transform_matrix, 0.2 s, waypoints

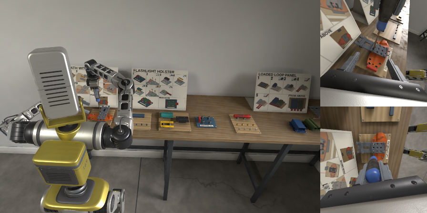R 498 33 185, 0 0 -100, -97 -24 0, 29. L 477 104 87, 23 -79 -57, -96 -28 0, 80. Base. Camera -571 -389 916, 80 0 -60, 3 -100 4
right matrix: 0.241 -0.970 0.004 0.498 -0.970 -0.241 -0.004 0.033 0.005 -0.003 -1.000 0.185; gripper: 0.029
left matrix: 0.157 -0.960 0.230 0.477 -0.549 -0.278 -0.788 0.104 0.821 -0.002 -0.571 0.087; gripper: 0.080
base: 0.000 0.000 0.000

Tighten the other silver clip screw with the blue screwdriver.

right matrix: -0.062 -0.998 0.003 0.499 -0.998 0.062 -0.005 0.035 0.005 -0.003 -1.000 0.183; gripper: 0.020
